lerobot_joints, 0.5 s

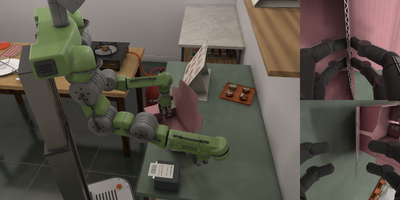R joints 30 12 61 11 92 -142 -65, 502 -277 115, -8 69 -72, -6 72 69, 48, tips 18 -32 131, 18 32 131, -18 32 131, -18 -32 130. L joints -14 -17 73 36 37 -113 -39, 489 97 43, 1 0 -100, 0 100 0, 0, tips 19 5 145, 18 -9 140, -18 -7 146, -18 7 147. Torso joints 774. Base. Camera 80 -1069 1098, 21 77 -61, 96 -29 -4
{"right_j1.pos": 29.7, "right_j2.pos": 12.1, "right_j3.pos": 61.3, "right_j4.pos": 11.3, "right_j5.pos": 91.5, "right_j6.pos": -141.7, "right_j7.pos": -65.0, "right_grip.pos": 38, "right_thumb_x.pos": 18.2, "right_thumb_y.pos": -32.2, "right_thumb_z.pos": 131.0, "right_index_x.pos": 18.4, "right_index_y.pos": 31.7, "right_index_z.pos": 130.9, "right_middle_x.pos": -18.4, "right_middle_y.pos": 31.6, "right_middle_z.pos": 130.8, "right_ring_x.pos": -18.4, "right_ring_y.pos": -31.8, "right_ring_z.pos": 130.4, "left_j1.pos": -13.9, "left_j2.pos": -16.8, "left_j3.pos": 73.3, "left_j4.pos": 36.2, "left_j5.pos": 36.9, "left_j6.pos": -112.8, "left_j7.pos": -39.2, "left_grip.pos": 0, "left_thumb_x.pos": 18.5, "left_thumb_y.pos": 5.0, "left_thumb_z.pos": 145.1, "left_index_x.pos": 18.4, "left_index_y.pos": -8.5, "left_index_z.pos": 140.0, "left_middle_x.pos": -18.4, "left_middle_y.pos": -6.7, "left_middle_z.pos": 146.0, "left_ring_x.pos": -18.4, "left_ring_y.pos": 7.3, "left_ring_z.pos": 146.7, "t1.pos": 773.9, "forward.pos": 0.0, "left.pos": 0.0, "turn_left.pos": 0.0}

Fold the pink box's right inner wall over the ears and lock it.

{"right_j1.pos": 29.5, "right_j2.pos": 22.9, "right_j3.pos": 34.8, "right_j4.pos": 14.2, "right_j5.pos": 93.0, "right_j6.pos": -133.5, "right_j7.pos": -76.8, "right_grip.pos": 38, "right_thumb_x.pos": 18.2, "right_thumb_y.pos": -31.7, "right_thumb_z.pos": 130.6, "right_index_x.pos": 18.4, "right_index_y.pos": 31.6, "right_index_z.pos": 130.8, "right_middle_x.pos": -18.4, "right_middle_y.pos": 31.7, "right_middle_z.pos": 130.7, "right_ring_x.pos": -18.4, "right_ring_y.pos": -31.9, "right_ring_z.pos": 130.3, "left_j1.pos": -13.7, "left_j2.pos": -16.4, "left_j3.pos": 72.8, "left_j4.pos": 35.8, "left_j5.pos": 36.9, "left_j6.pos": -112.6, "left_j7.pos": -39.5, "left_grip.pos": 0, "left_thumb_x.pos": 18.4, "left_thumb_y.pos": -8.4, "left_thumb_z.pos": 137.9, "left_index_x.pos": 18.4, "left_index_y.pos": 5.1, "left_index_z.pos": 133.0, "left_middle_x.pos": -18.4, "left_middle_y.pos": 6.1, "left_middle_z.pos": 140.2, "left_ring_x.pos": -18.4, "left_ring_y.pos": -5.4, "left_ring_z.pos": 141.4, "t1.pos": 773.7, "forward.pos": -0.1, "left.pos": -0.2, "turn_left.pos": 0.0}
